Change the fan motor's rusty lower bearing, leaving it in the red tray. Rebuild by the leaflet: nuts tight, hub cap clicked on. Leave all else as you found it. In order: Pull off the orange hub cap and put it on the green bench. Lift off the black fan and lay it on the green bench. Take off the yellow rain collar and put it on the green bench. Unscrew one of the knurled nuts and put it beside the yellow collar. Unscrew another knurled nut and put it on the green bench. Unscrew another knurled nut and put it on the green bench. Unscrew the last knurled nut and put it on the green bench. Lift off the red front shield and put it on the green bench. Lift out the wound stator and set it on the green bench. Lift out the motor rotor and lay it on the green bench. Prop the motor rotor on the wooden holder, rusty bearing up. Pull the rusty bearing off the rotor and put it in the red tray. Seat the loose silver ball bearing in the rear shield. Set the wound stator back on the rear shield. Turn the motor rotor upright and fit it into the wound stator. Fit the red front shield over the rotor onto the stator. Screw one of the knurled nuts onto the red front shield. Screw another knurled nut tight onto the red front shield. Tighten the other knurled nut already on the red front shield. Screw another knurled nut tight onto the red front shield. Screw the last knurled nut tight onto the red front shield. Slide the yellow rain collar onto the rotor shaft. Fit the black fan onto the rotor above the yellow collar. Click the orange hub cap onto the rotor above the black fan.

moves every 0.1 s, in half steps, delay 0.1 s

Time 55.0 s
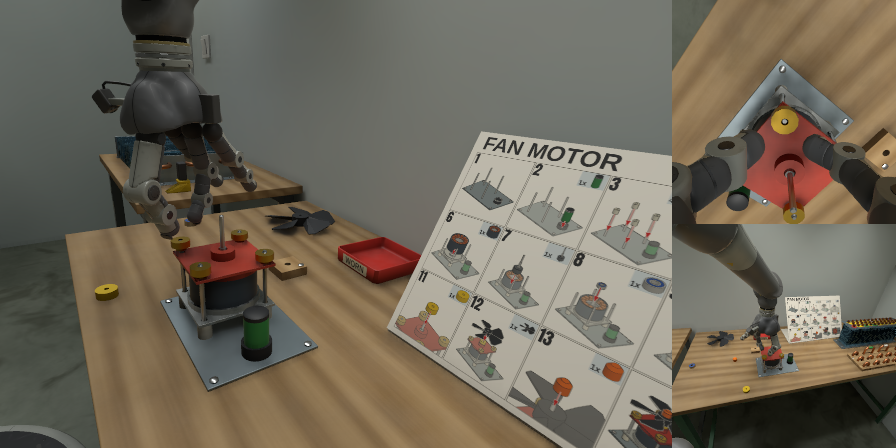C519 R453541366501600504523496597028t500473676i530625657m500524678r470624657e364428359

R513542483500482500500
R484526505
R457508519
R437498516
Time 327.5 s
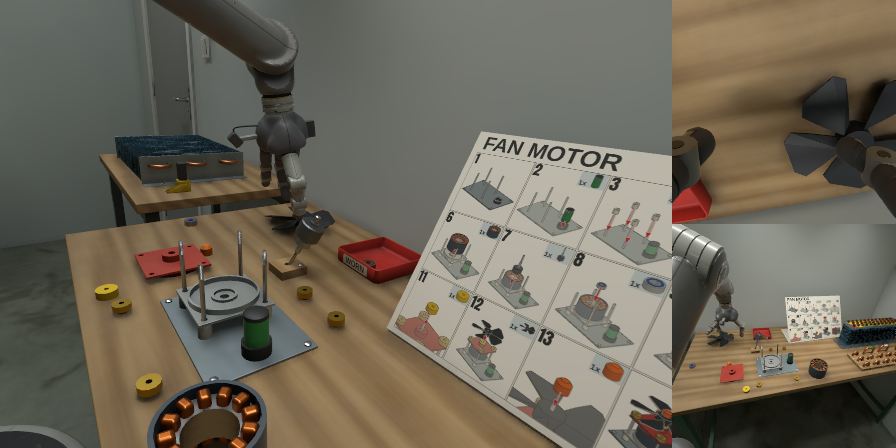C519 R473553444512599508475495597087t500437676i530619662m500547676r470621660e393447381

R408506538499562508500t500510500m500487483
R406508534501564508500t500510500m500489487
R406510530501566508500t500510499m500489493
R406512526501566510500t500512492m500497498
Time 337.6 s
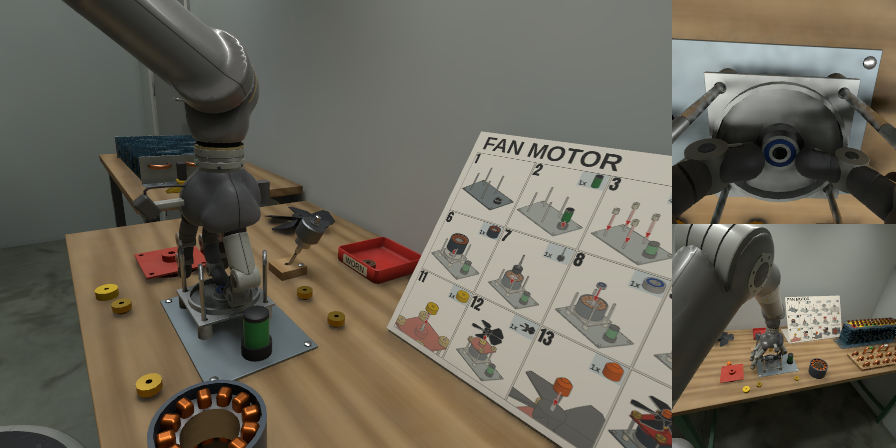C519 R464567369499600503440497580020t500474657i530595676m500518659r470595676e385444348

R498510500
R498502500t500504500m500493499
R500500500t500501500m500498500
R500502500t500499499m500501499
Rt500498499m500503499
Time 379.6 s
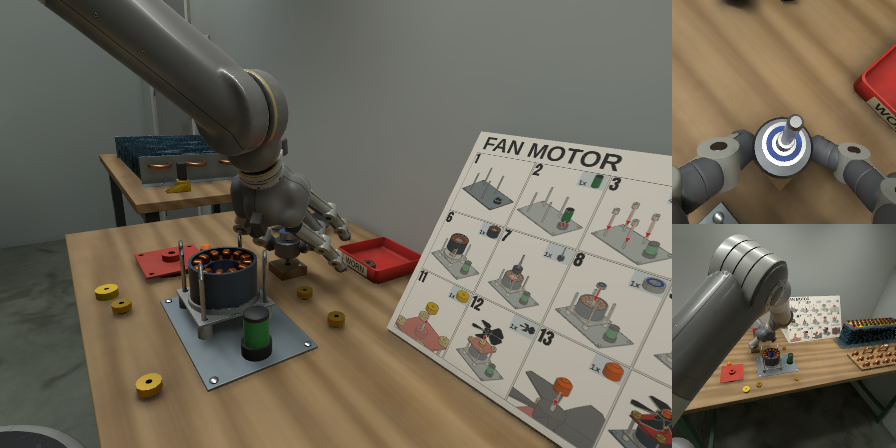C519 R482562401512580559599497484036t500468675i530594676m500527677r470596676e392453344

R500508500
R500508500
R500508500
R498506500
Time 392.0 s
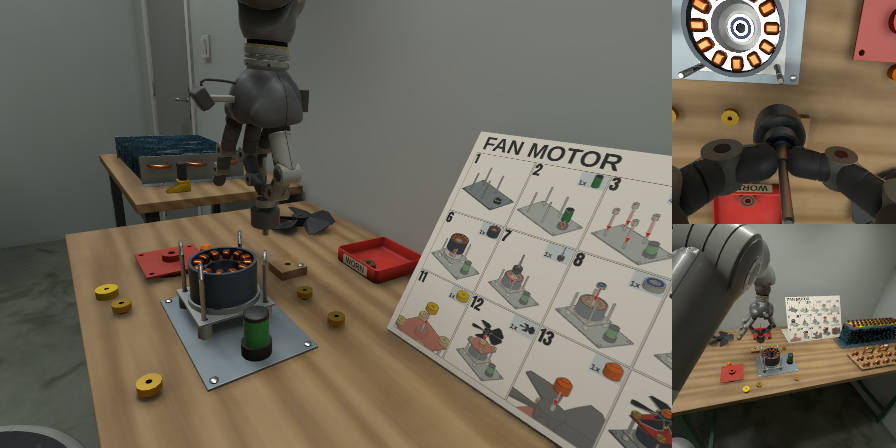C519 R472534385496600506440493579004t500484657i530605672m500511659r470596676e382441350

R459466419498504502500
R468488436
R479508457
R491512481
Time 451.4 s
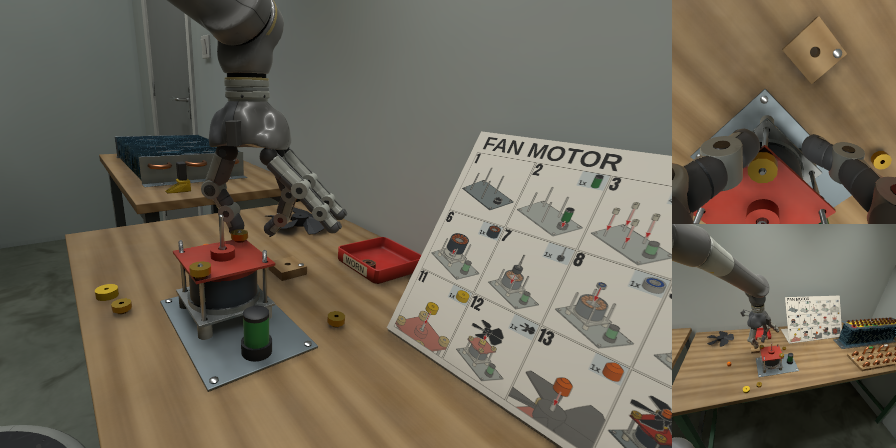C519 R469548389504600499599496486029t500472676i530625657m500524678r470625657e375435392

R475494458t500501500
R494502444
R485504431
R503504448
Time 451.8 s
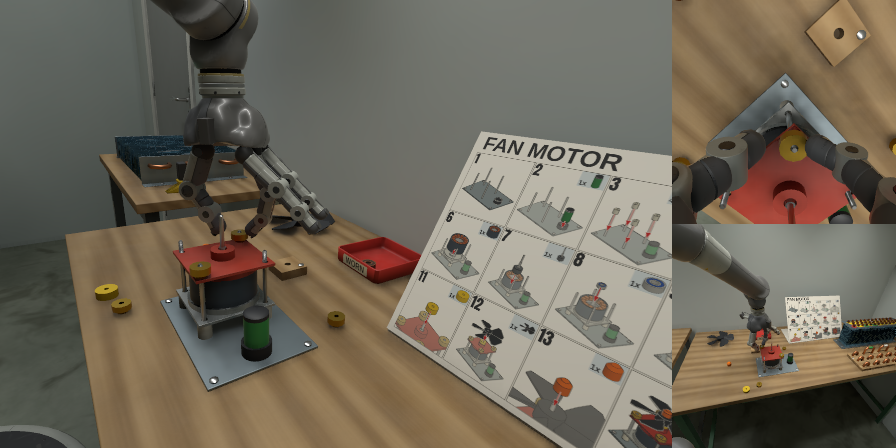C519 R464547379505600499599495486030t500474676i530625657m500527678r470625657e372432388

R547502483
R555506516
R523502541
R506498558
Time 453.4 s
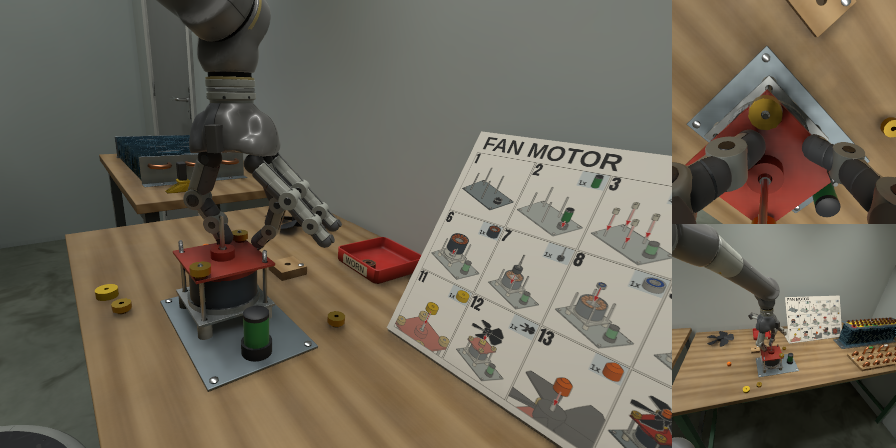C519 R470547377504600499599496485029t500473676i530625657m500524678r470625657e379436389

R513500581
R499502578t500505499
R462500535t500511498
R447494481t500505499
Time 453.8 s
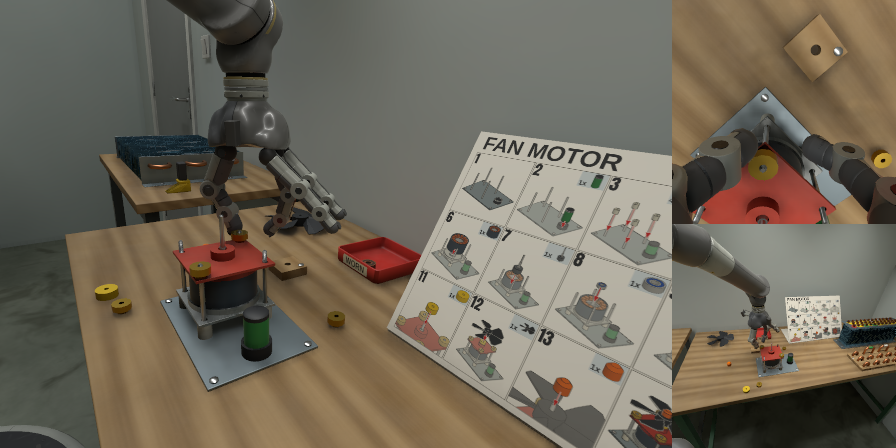C519 R467548389504600499599496486029t500472676i530625657m500524678r470625657e375435392

R475494456t500502500
R494502444
R485504427t500499500
R480504443m500498500
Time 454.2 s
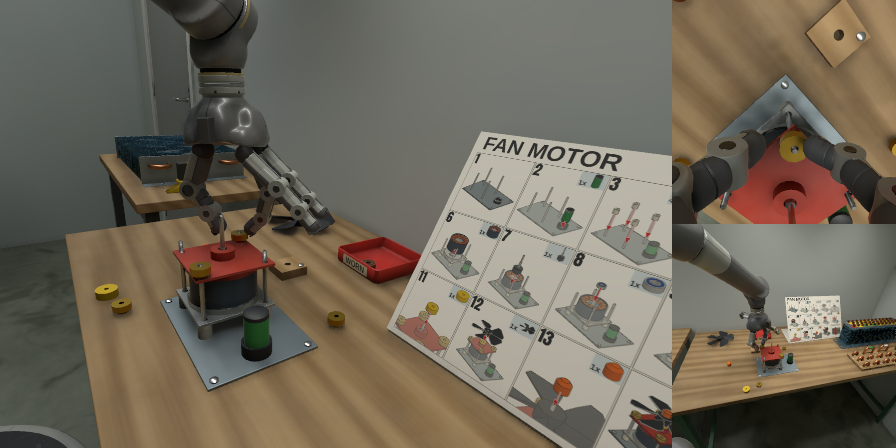C519 R463547380505600499599495486029t500474676i530625657m500526678r470625657e372432388

R493500478
R500500500
hold
hold
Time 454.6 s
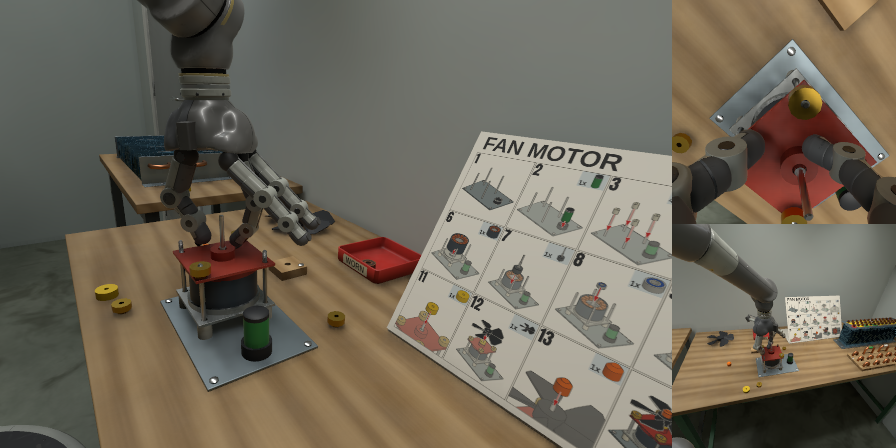C519 R462547374504600499599496485028t500473676i530625657m500524678r470625657e372431387

R512500503500494500500
R528500506500484500500
R529502516500480500500
R518504531500478500500
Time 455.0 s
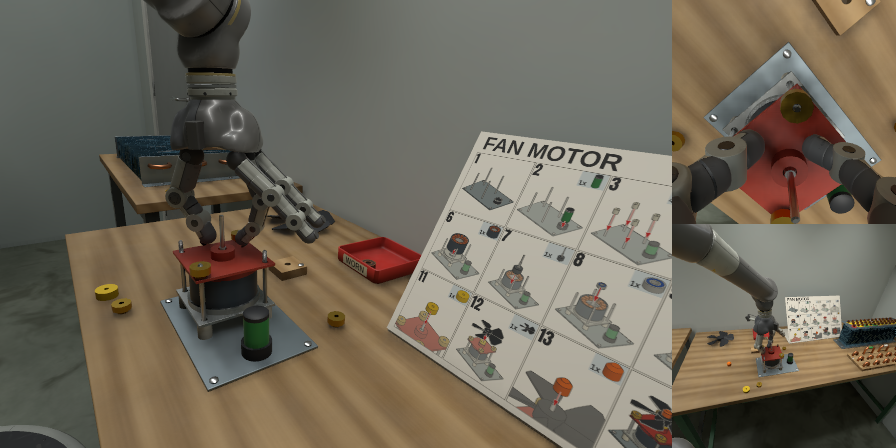C519 R465547375504600500600496493028t500473676i530625657m500524678r470625657e375433387

R506504532500484500500
R504504524
R503504514500498500500
hold
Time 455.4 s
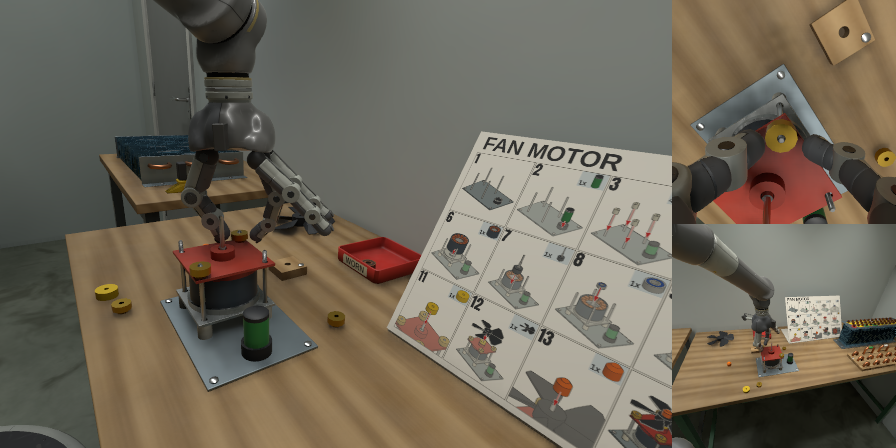C519 R467548381504600500600496502028t500473676i530625657m500524678r470625657e376434388

hold
Rm500495500
hold
hold
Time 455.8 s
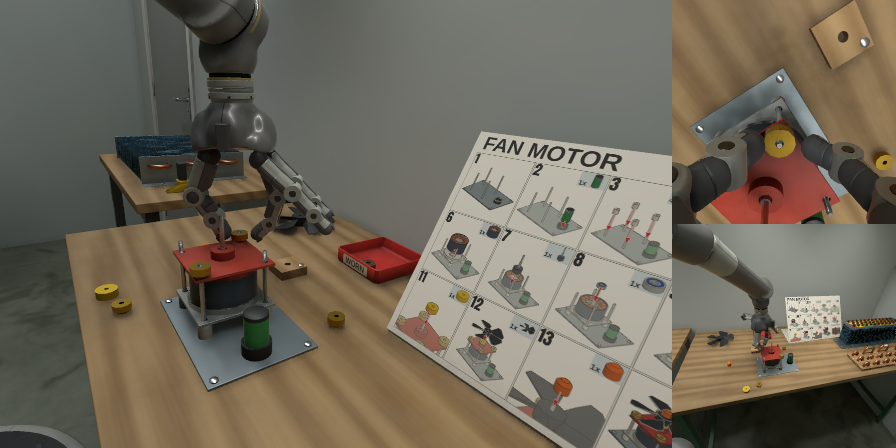C519 R467548382504600500600496503024t500473676i530625657m500521678r470625657e376434388

Rm500495500
Rm500495500
hold
Rm500499499
Rt500509497i500498502m500487494r500496503
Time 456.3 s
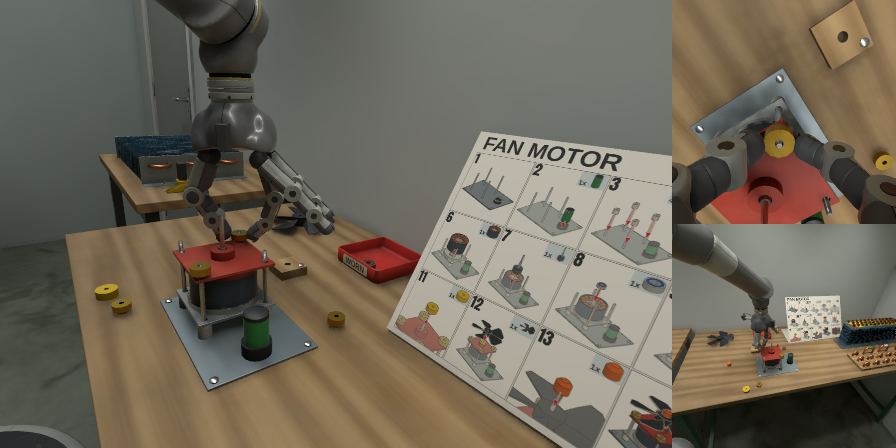C519 R467548382504600500600496503020t500473675i530624657m500517678r470624658e376434388

Rt500518494i500494505m500475488r500493506
Rt500523491i500491508m500468483r500493506
Rt500521492i500492507m500469484r500492506
Rt500521492i500492506m500469484r500492506
Ri500492506r500492506
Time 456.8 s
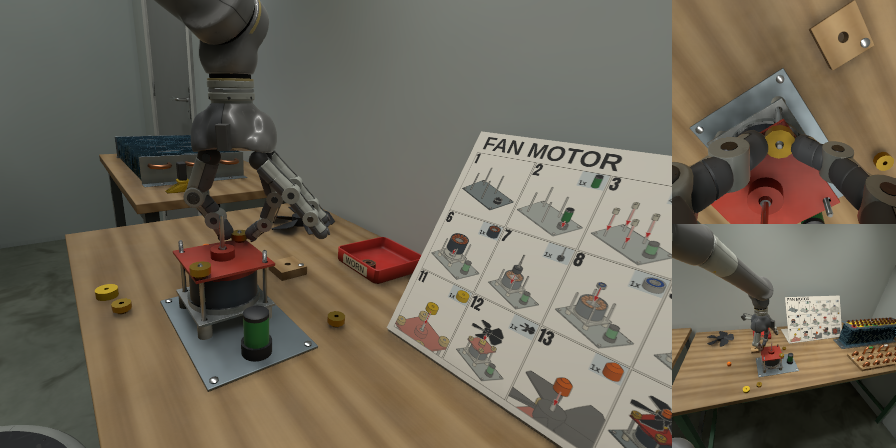C519 R467548382504600500600496503017t500476675i530615665m500516677r470614665e376434388

Ri500494504r500492505
Ri500498501r500492505
R500502500500506500500r500492505
R500502500500522500500i500502499r500492505
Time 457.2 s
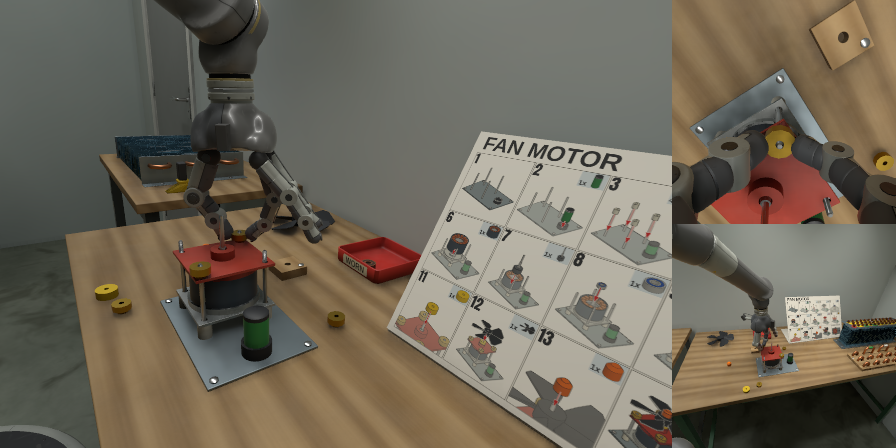C519 R467548382504600500600496501017t500476675i530604673m500516677r470605671e376434388

R500502500500538498500r500492504
R500502500500544498500r500496502
R500502502500542500500r500497501
R500502506500526500500m500470485r500497501
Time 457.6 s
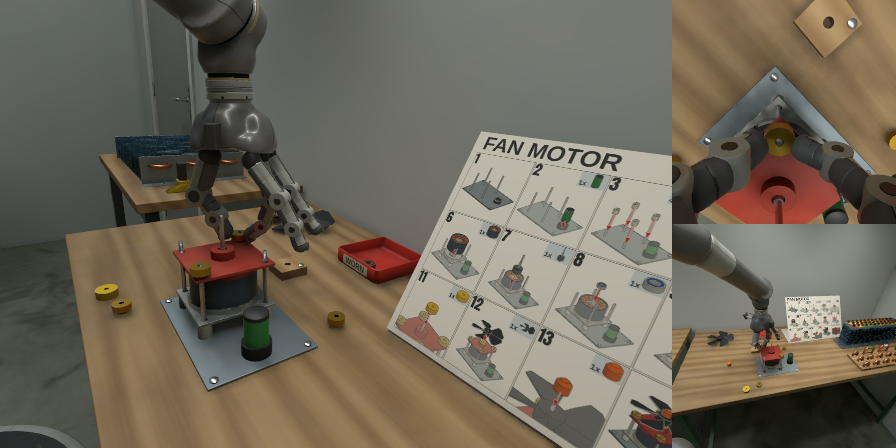C519 R467548381504600498597496476015t500476675i530606671m500514676r470598675e376435391

R503502508
hold
hold
R500500502500500500500
hold
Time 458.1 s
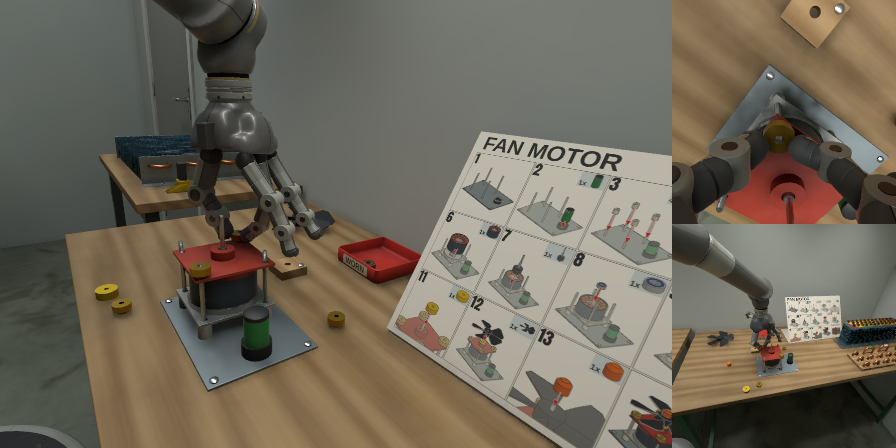C519 R467548380504600498595495469014t500476675i530607671m500514676r470595676e376435391

hold
Rm500473487r500499500
R503508508t500516494m500480491
Rt500507498i500502498m500481491r500502499
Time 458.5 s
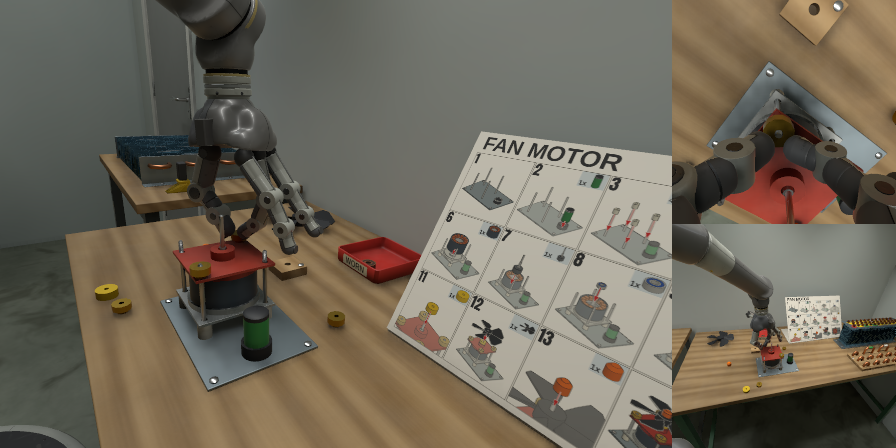C519 R467546380504600498595495469002t500484672i530607671m500510675r470595676e376434391

Rt500508497i500503498m500480489r500504499
Ri500504497r500504499
Rt500505499i500509494m500487493r500508496
Rt500496502i500508494m500502499r500516490
Rt500490504i500515488m500514502r500516490
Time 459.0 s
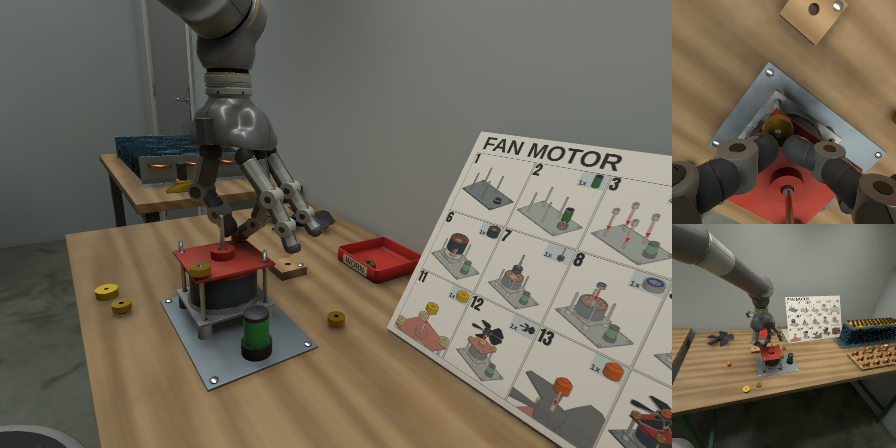C519 R467546380504600497595496469003t500484672i530609669m500509675r470601674e376435391

Rt500489504i500511491m500516503r500516489
Rt500487505i500510492m500516504r500513490
Rt500487504i500506495m500507501r500510492
Rt500491503i500505496m500502500
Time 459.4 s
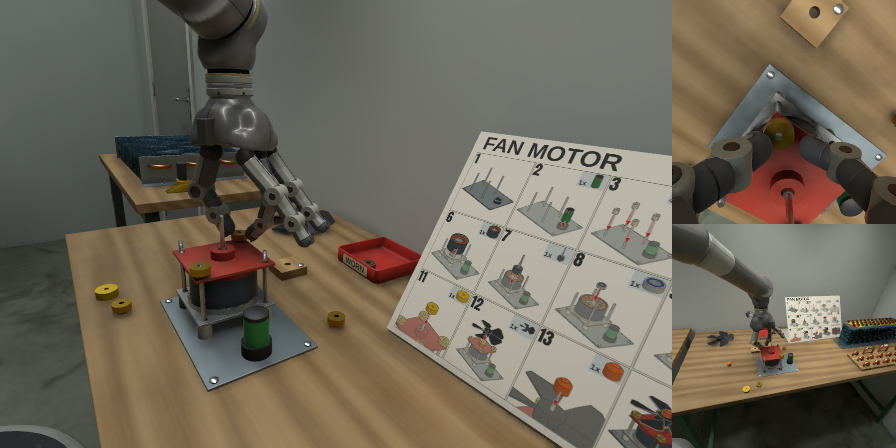C519 R467548381504600498595496469031t500472676i530619662m500526678r470622659e376435391

Rt500496501i500505496m500499500
R500500502502490500500t500502500i500505496
R502500506502476500500t500504499i500504496
R502500506500470500500
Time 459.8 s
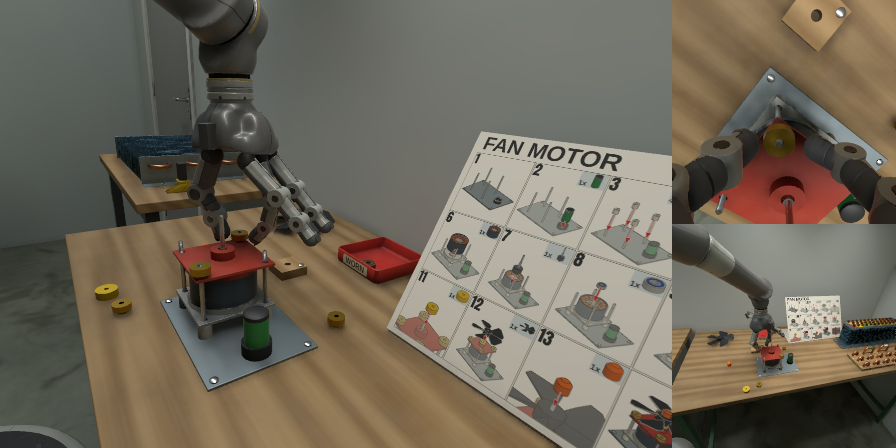C519 R467548381504600499597496474033t500469677i530623659m500525678r470624657e376435390

R500500502500470500500
R500500500500472500500
R500500500500472500500
R500500502500482500500
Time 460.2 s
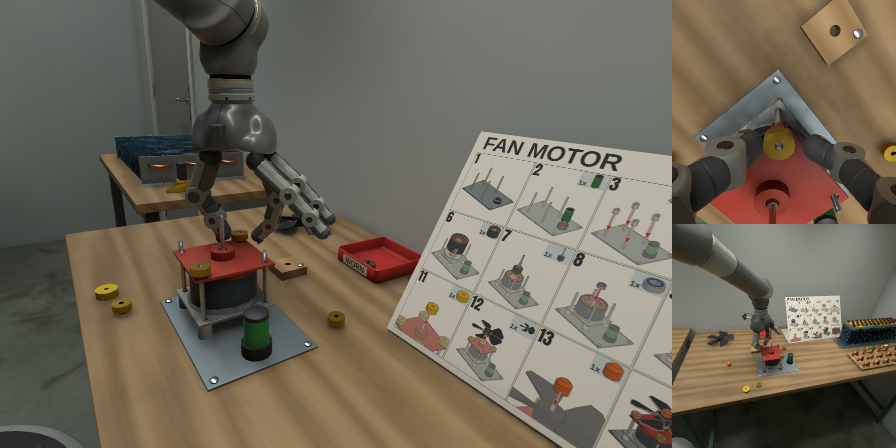C519 R467548382504600500600496500030t500472676i530625657m500525678r470624657e376434389

R500500500500494500500
R500500498
hold
Rm500494500
hold
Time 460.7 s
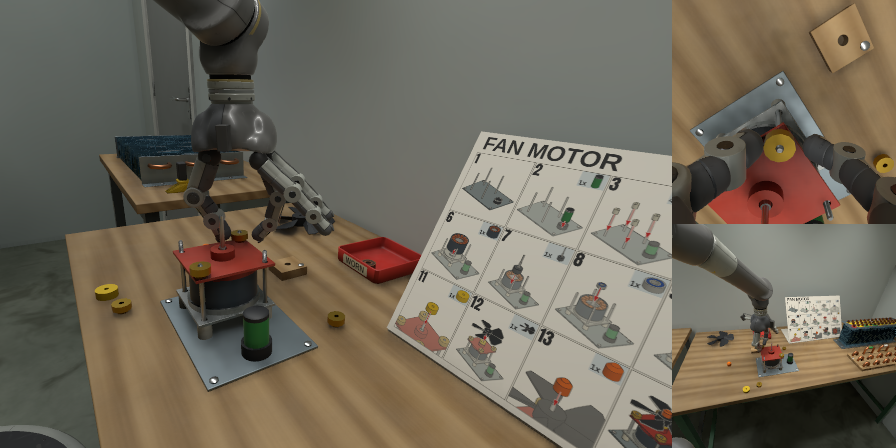C519 R467548382504600500600496503030t500472676i530625657m500525678r470624657e376434388

Rm500494500
Rm500494500
Rm500494500
Rm500494500
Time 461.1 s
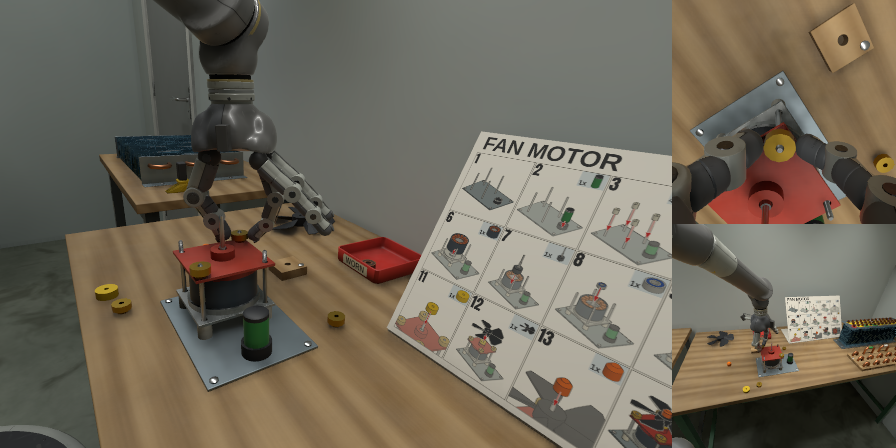C519 R467548382504600500600496502023t500472676i530625657m500518679r470624657e376434388

Rt500506498i500499501m500493497r500499501
R500500498t500514495i500494505m500482491r500494505
Rt500522492i500493506m500471484r500493506
Rt500524491i500492506m500467482r500492506
Rt500524491i500492506r500492506
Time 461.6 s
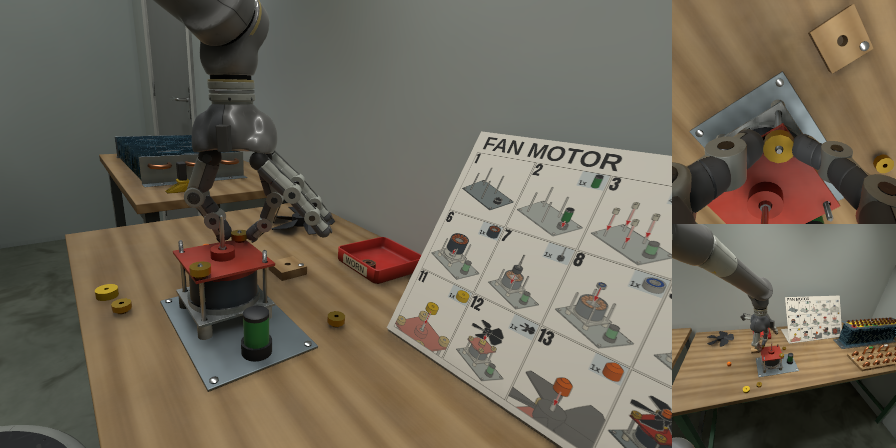C519 R467548383504600500600496502019t500473676i530619661m500515678r470619662e377435388

Ri500492506r500492506
Ri500492505r500492505
Ri500492505r500492505
Ri500492505r500492505
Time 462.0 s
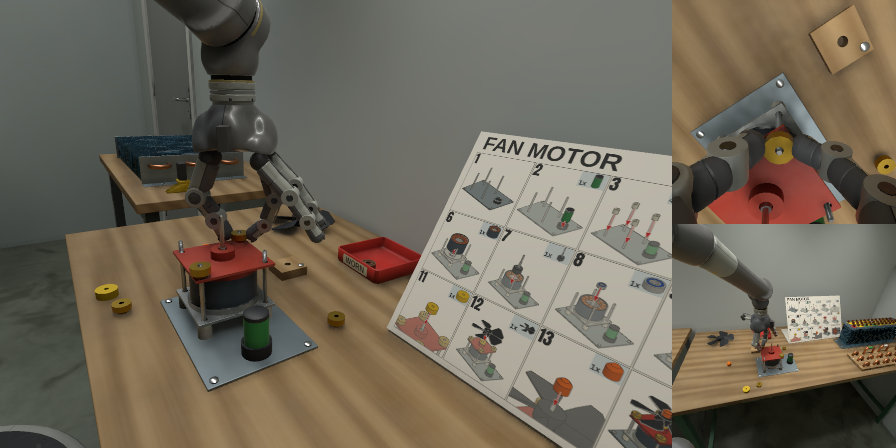C519 R467548383503600501600497502018t500474676i530610668m500515678r470609669e377435388

Ri500492505r500492505
Ri500492505r500492505
R500498496498506498500i500491504r500494503
R500498496498524498500
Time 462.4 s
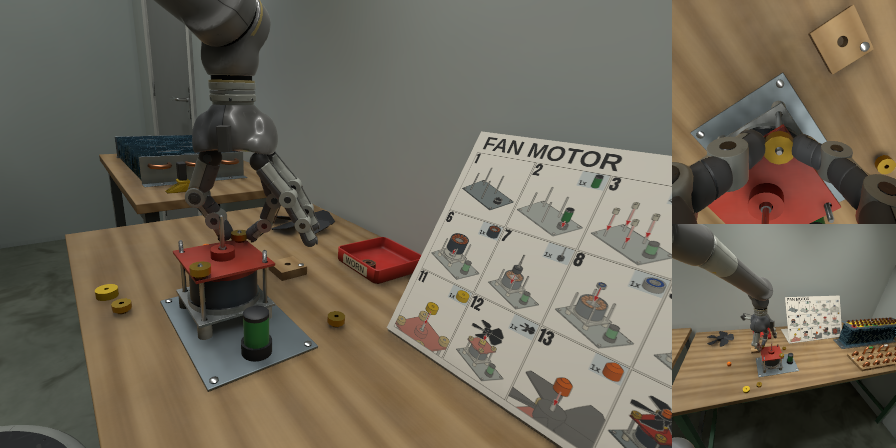C519 R467548383503600501600497501018t500474676i530601674m500515678r470600674e377435389

R500498496500538498500
R500498496500544498500i500498501r500497501
R500498496498538500500
R500498496498520500500
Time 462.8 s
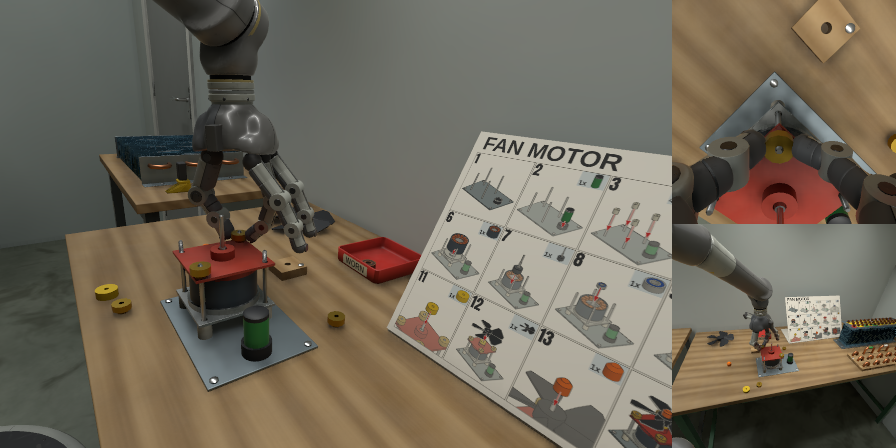C519 R467548382504600499596496471017t500475676i530595676m500515678r470596676e376435391

hold
hold
R500500500500500500500
hold
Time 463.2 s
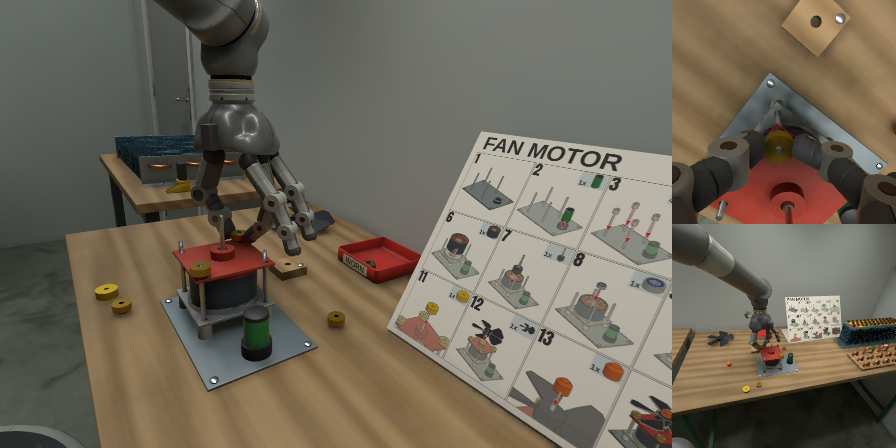C519 R467548382504600498595496470017t500475676i530594676m500515678r470595676e376435391

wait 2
Rt500514495m500478490
Rt500503499m500494498
Rt500499500m500501500
Rt500498500m500502500
Rt500497500m500503500
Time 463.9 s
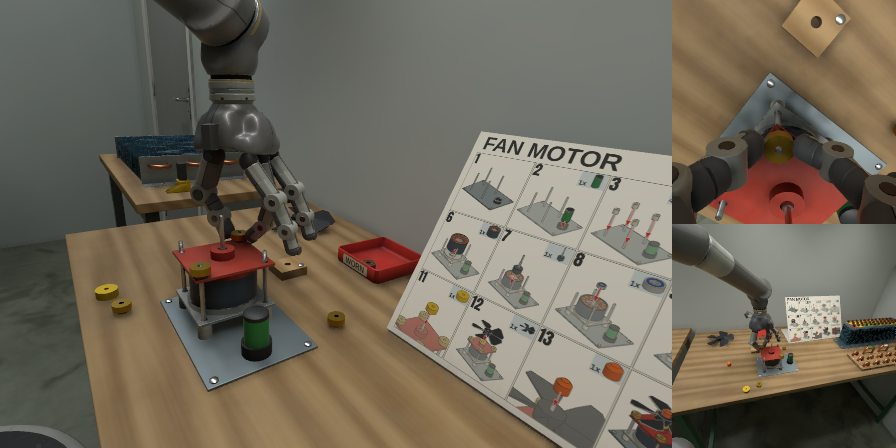C519 R467548382504600498595496470022t500473676i530594676m500517678r470595676e376435391

hold
Rm500502500
hold
Rt500502500
Rt500504500m500501500
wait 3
R500478498500502500500t500502499
R499454492
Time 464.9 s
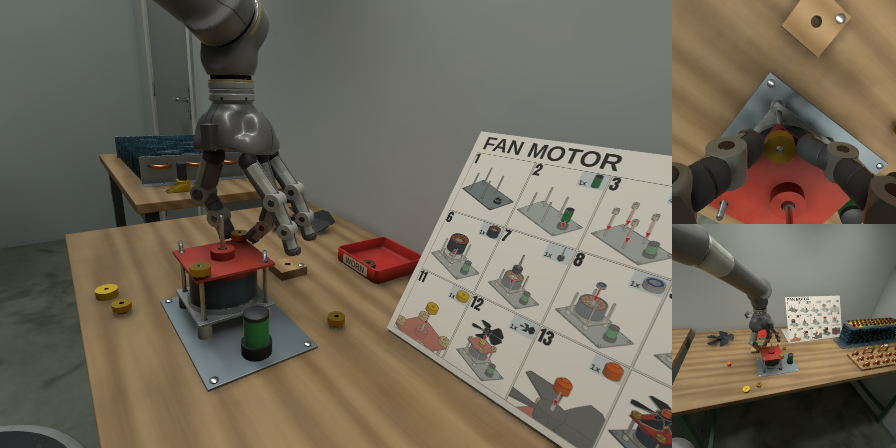C519 R467547382504600498595496469024t500473676i530594676m500520678r470595676e376435391

R496438476500498500500t500502499
R495438456500492500500t500501500i500514493m500504500r500513493
R492454434500490500500t500499500i500517491r500519489
R487476419500488502500i500517490m500504500r500522486
